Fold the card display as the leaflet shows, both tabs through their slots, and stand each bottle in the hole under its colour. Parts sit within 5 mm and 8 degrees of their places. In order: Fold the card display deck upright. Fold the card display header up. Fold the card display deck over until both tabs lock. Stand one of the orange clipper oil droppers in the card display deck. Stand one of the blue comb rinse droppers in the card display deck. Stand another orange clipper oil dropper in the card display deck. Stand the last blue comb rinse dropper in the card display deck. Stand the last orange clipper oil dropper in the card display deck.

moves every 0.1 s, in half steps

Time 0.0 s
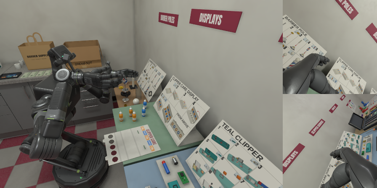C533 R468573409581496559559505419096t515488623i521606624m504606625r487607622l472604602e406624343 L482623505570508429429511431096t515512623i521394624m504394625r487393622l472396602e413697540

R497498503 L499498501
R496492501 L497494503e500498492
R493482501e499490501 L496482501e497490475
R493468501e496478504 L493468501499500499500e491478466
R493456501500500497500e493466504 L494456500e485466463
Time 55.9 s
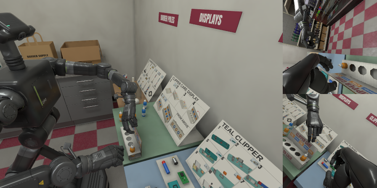C533 R477642339539588526574453548009t518530607i518564607m506544574r490540566l479539560e381589270 L491645391541589481540502592038t515479624i524427625m506427625r490460566l479461559e437600482

L521500613
L521504613503500500500
L521502613
L520500614e477496553
L520502614
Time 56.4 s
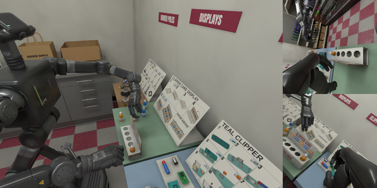C533 R477642339539588526574453548009t518530607i518564607m506544574r490540566l479539560e381589270 L497646421541589481540501592038t515480624i524427625m506427625r490460566l479461559e430602499

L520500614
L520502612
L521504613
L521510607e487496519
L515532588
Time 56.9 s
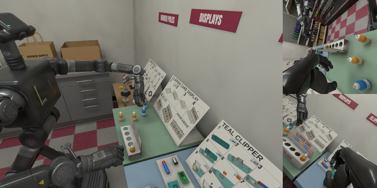C533 R477642339539588526574453548009t518530607i518564607m506544574r490540566l479539560e381588270 L503647450541589481540501592038t515480624i524427625m506427625r490460566l479461559e425602507

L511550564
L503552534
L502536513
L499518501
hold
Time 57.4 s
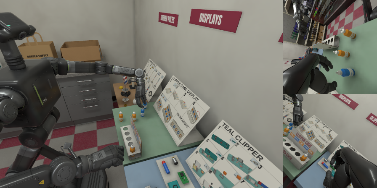C533 R477642339539588526574453548009t518530607i518564607m506544574r490540566l479539560e381589270 L505658459541589481540501592038t515480624i524427625m506427625r490460566l479461559e424607506

hold
hold
L499496516501496499500
L502492533501492499500
L503486559500486500500
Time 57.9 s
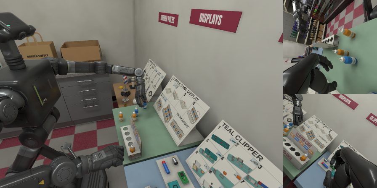C533 R477642339539588526574453548009t518530607i518564607m506544574r490540566l479539560e381588270 L506657462542589483537500593038t515480624i524427625m506427625r490460566l479461559e423606508

L508482581500480500500
L508484592500476500500e481484531
L507492588500478500500
L505508558500486500500
L502520527500492500500
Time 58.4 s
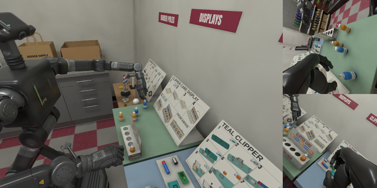C533 R477642340539588526574453549009t518530607i518564607m506544574r490540566l479539560e381588270 L508656482544589491521500598038t515480624i524427625m506427625r490460566l479461559e419604514

L500516506
L499504501501500499500
hold
hold
L499508501
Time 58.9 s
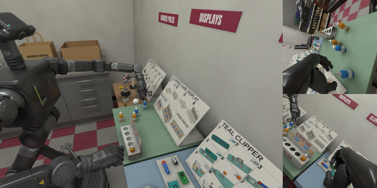C533 R477642339539588526574453548009t518530607i518564607m506544574r490540566l479539560e381588270 L508658483545589492520499598038t515480624i524427625m506427625r490460566l479461559e419605514

L499522501
L497542500
L497554500
L497546500
L499532501
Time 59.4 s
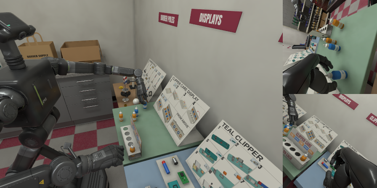C533 R477642339539588526574453549009t518530607i518564607m506544574r490540566l479539560e381588270 L508669483544589491520499598038t515480624i524427625m506427625r490460566l479461559e420610511

L499514501
hold
hold
Lt500497500i500502500m500503500
Lt500495500i500505500m500505500
Lt500495500m500505500
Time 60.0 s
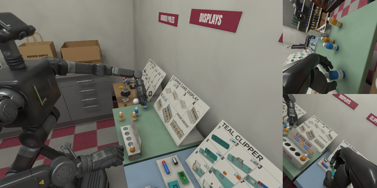C533 R477642339539588526574453549009t518530607i518564607m506544574r490540566l479539560e381588270 L508671483545589492520499598033t515477624i524429625m506430625r490460566l479461559e420611510

Lt500496500i500505500m500505500
Lt500496500i500505500m500505500
Lt500496500i500505500m500505500
Lt500501500i500505500m500503500
Lt500497499i499501500m500502499
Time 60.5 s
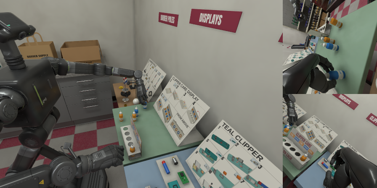C533 R477642339539588526574453548009t518530607i518564607m506544574r490540566l479539560e381588270 L508671483545589492520499598024t515474625i524436626m506435626r490460566l479461559e420611510

Lt501489498i499503499m500504498r500500498l500500499
Lt502482495i499505498m500506497r500500497l501500497
L499496501t501482495i499507498m500508497
L499486501t501483495i499509498m500509497r500500497l501499497
L497468500i499509497r500500497
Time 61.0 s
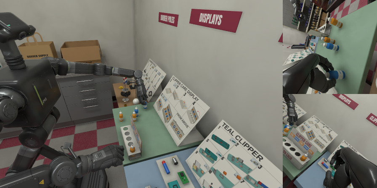C533 R477642339539588526574453549009t518530607i518564607m506544574r490540566l479539560e381588270 L508670483544589492520499598021t515471624i524435626m506435625r490460563l479461556e420611510

L497442494l500500498e497470520
L494422486r500500497l500500498
L488420458499504501500
L481432428499506501500r500499497l500499498
L478450405500506500500
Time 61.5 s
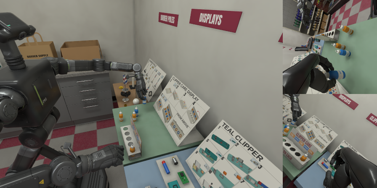C533 R477642340539588526574453549009t518530607i518564607m506544574r490540566l479539560e381588270 L506653474544589490522500598021t515472624i524436625m506436626r490460559l479460553e419604515

L475462397500506500500e503486500
L473470396499506499500r499499499l500499499e508486494
L473470396499506499500e513490487
L473468396499506501500e522486477
L475468397499508501500r500499499l500499499
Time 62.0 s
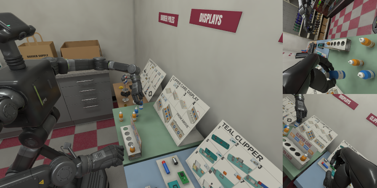C533 R477642339539588526574453548009t518530607i518564607m506544574r490540566l479539560e381588270 L499644446543589488527500596021t515472624i524436625m506436626r490458557l478459552e422600512

L475468397499508499500
L475470397499506499500
L473468396500506500500e531482457
L472468397500508500500e531476454
L473468396499508499500
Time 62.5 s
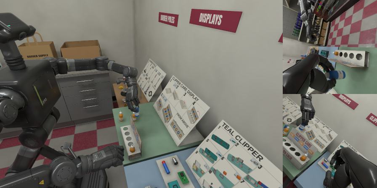C533 R477642339539588526574453548009t518530607i518564607m506544574r490540566l479539560e381588270 L494637420543589486533499595021t515472624i524436625m506436626r490458556l478458551e430596502

L473470398499506499500
L475472400500506500500
L475478400500506500500e528482432
L476508410499506501500e521494439
L481540428499504499500e514516449
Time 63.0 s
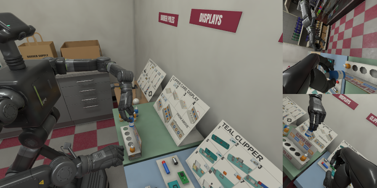C533 R477642339539588526574453548009t518530607i518564607m506544574r490540566l479539560e381589270 L487631393542589483538500592021t515472624i524436625m506436626r490458556l478458551e437592485

L488568458499502499500e505538466
L493580482e498546482
L497586500e494548492
L497580503e494546492
L497562503e496536490
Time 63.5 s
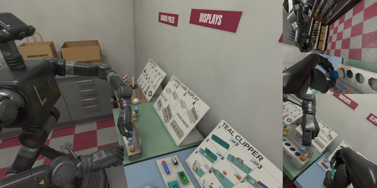C533 R477642339539588526574453549009t518530607i518564607m506544574r490540566l479539560e381589270 L485653385542589482539500592021t515472624i524436625m506436626r490458556l478458551e437603480

L497538500e496524493
L499514501e499508496
L497504503
hold
hold
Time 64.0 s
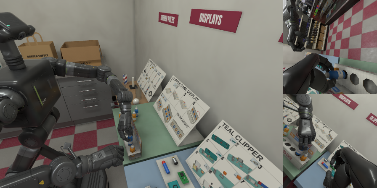C533 R477642339539588526574453548009t518530607i518564607m506544574r490540566l479539560e381589270 L485659385542589482539500592021t515472624i524436625m506436626r490458556l478458551e436606479

hold
hold
L499508501
L497518503
L497532503
L497540503
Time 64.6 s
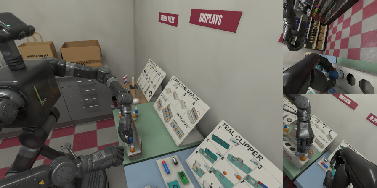C533 R477642339539588526574453548009t518530607i518564607m506544574r490540566l479539560e381589270 L485664385542589482539500592021t515472624i524436625m506436626r490458556l478458551e435609479

L497540503497502500500
L500532503t501487496i499506498m500507497r500499500
L500518503t500496499i500502499m500502499
Lt500501500i500499500m500499500r500501500
Lt500501500i500498500r500501500
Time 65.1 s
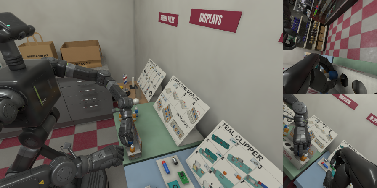C533 R477642339539588526574453548009t518530607i518564607m506544574r490540566l479539560e381589270 L485670385542589481540501592023t515473624i524436625m506435625r490457556l478458551e434614478

Lt500501500i500497500m500498500
Lt500501500m500497500
Lt500504500i500494501m500494500r500500501l500501501
Li500493501r500502503
Lt500502500i500492501r500501506l500501504
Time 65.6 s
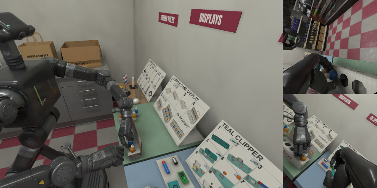C533 R477642339539588526574453548009t518530607i518564607m506544574r490540566l479539560e381589270 L485670385541589481540501592033t515478624i524431625m506429626r490459558l478459552e434614478

Li500493501l501503504
L499496501r500500503l501502506
L499486501r500500502
L497470503500498500500r500500502
L496444510i500502500r500500502l500500502e509464517
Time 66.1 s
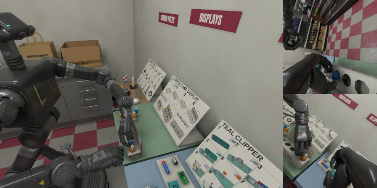C533 R477642339539588526574453548009t518530607i518564607m506544574r490540566l479539560e381589270 L485667385541589481540501592036t515477624i524425626m506428626r490460563l479461558e434612479

L492426523500496500500t500502500i500501500m500498500r500500502
L479440553500488500500r500500502
L470462582500480500500
L464484602500476500500e466474598
L463494604500474500500e457476595
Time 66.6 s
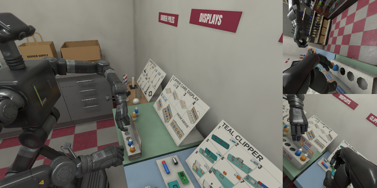C533 R477642339539588526574453549009t518530607i518564607m506544574r490540566l479539560e381589270 L480655401544589487527501596038t515479624i524426626m506426626r490460566l478461560e431603497

L463500604501474501500e449482592
L466500604501474501500e443490584
L473500605500472500500e436488583
L484500605500472500500
L510500602501470501500
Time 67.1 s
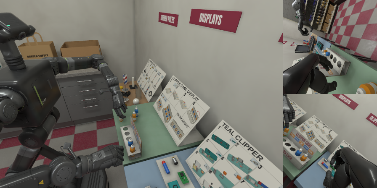C533 R476642339539588526574453548009t518530607i518564607m506544574r490540566l479539560e381588270 L473655432546589500500501600038t515479624i524426626m506426626r490460566l478461560e415599520

L535502593501468501500
L562500566500472500500
L574502539500478500500
L558510521501486501500
L530516510503492500500
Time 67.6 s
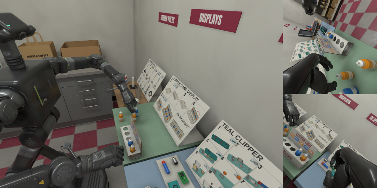C533 R477642339539588526574453548009t518530607i518564607m506544574r490540566l479539560e381588270 L487656445544589509480500598038t515479624i524426626m506426626r490460566l478461560e413600522

L510510504501496499500
hold
hold
hold
L499512501
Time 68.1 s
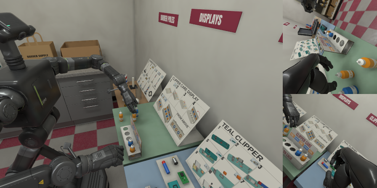C533 R476642339539588526574453548009t518530607i518564607m506544574r490540566l479539560e381588270 L488658445544589510478500598038t515479624i524426626m506426626r490460566l478461560e413600521

L499526501
L499542501
L499550501
L497548503e500518494
L497534503499500499500e500510497
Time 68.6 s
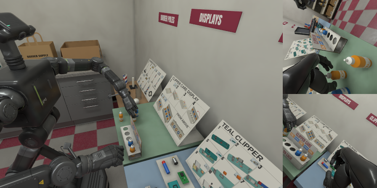C533 R477642339539588526574453548009t518530607i518564607m506544574r490540566l479539560e381588270 L488669445544589510478500598038t515479624i524426626m506426626r490460566l478461560e413605520

L499514501
L499504501
hold
Lt500497500i500504500m500504500
Lt500495500i500507500m500506500
Lm500506500
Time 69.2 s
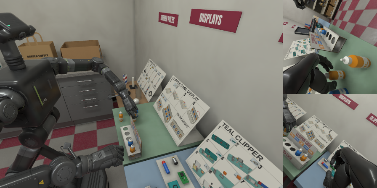C533 R477642339539588526574453548009t518530607i518564607m506544574r490540566l479539560e381588270 L488671445544589510478500598035t515478624i524428626m506428626r490460566l478461560e413606520

Lt500496500i500507499m500506499
Lt500496500i500507499m500506499
Lt500496500i500506500m500505500
Lt500499500i499500500m500499500
Lt501493498i499502499m500502499r500500499l501500499
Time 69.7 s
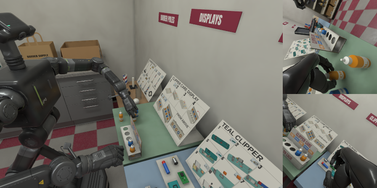C533 R477642339539588526574453548009t518530607i518564607m506544574r490540566l479539560e381588270 L488671445544589510478500598024t515475625i524436626m506436626r490460566l478461560e413606520

Lt502486496i499505498m500505497r500500497l501500497
Lt502482495i499509497m500508497
L499496501r500500497l501500497
L499486501i499509497m499509497r500500497l501500497
L496470501m499508497
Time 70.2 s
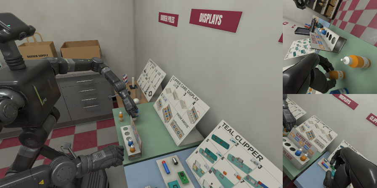C533 R477642339539588526574453548009t518530607i518564607m506544574r490540566l479539560e381588270 L488670445544589510478500598021t515472624i524436625m507436625r490460562l479461556e413605520

L483450497500504500500r500500497l500500498
L463438489500512500500l500500498
L435450475500520500500r500499497
L418472458500528500500
L436486434500534500500l500499499
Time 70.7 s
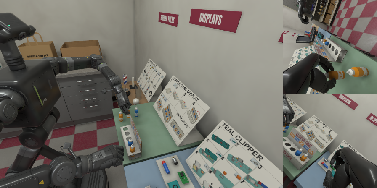C533 R477642339539588526574453548009t518530607i518564607m506544574r490540566l479539560e381588270 L478659441545589505489500599021t515472624i524437625m506436625r491459558l479461553e410601524

L469490411500536500500r499499498
L502490398500536500500e564498437
L521490395500534503500e570498423
L531490396499530501500t501483495r500498499l500499499e567504414
L533492398500530500500
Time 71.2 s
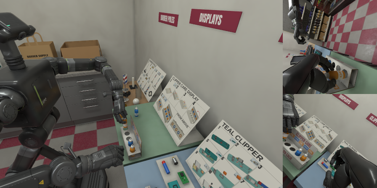C533 R477642339539588526574453548009t518530607i518564607m506544574r490540566l479539560e381589270 L476656413544589490523500597021t515472624i524437625m506436625r490458556l479460552e425601508

L530494406500528500500
L526498419499524499500
L518508447499514499500
L505518477500506500500
L501512496
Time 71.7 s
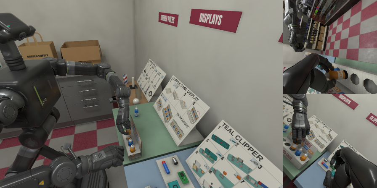C533 R477642339539588526574453548009t518530607i518564607m506544574r490540566l479539560e381589270 L482657395541589482539500592021t515472624i524437625m506436625r490457556l478459551e433605490

L499504501499500499500
hold
hold
L496502501
L496510501
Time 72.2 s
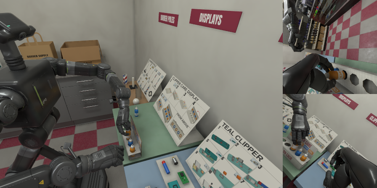C533 R477642339539588526574453548009t518530607i518564607m506544574r490540566l479539560e381589270 L482659394542589482540500592021t515472624i524437625m506436625r490457556l478459551e433606490

L497520503
L499526504
L500532503e497514494
L499534501497500500500e497516494
L499528501
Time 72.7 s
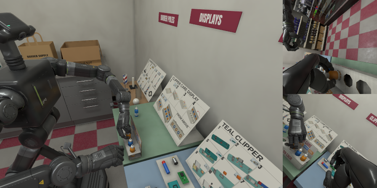C533 R477642339539588526574453549009t518530607i518564607m506544574r490540566l479539560e381589270 L482667394542589481540501592021t515472624i524437625m506436625r490457556l478459551e432610489

L499522504t501488497i499506498m500506498l500499500
Lt500496499i500502499m500502499l500499500
L497502503t500501500i500499500m500499500l500501500
Lt500501500i500498500l500501500
Lt500501500i500498500m500498500
